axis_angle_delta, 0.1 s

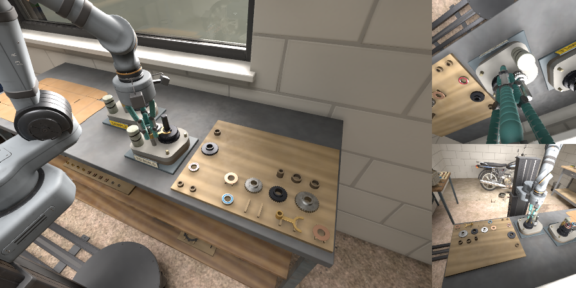R 395 -142 103, -1 1 -100, -26 97 1, 16. Base. Camera 27 -577 557, 63 33 -70, 43 -90 -4

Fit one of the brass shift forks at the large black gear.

position: 0.0 0.0 -0.4; rotation: -0.65 -0.67 0.36 0.1; gripper: 0.9
base: 0.0 0.0 0.0
